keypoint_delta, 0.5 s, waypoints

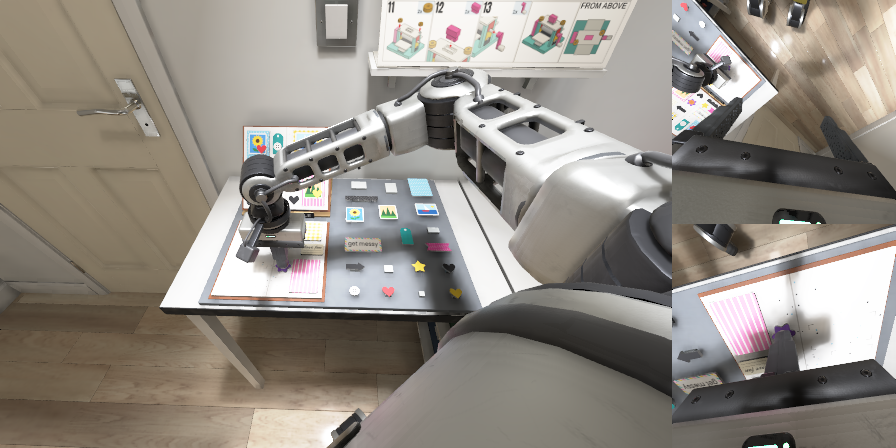R -114 447 322, 0 100 0, -100 0 3, 0. L -290 59 142, 0 100 0, -82 0 -57, 110. Base. Head -35 46. Camera 1287, 0 72 69, 100 0 0

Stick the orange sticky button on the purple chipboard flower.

R528488500518500499482500501 L500500501499501499499501499 B500500500 E502499
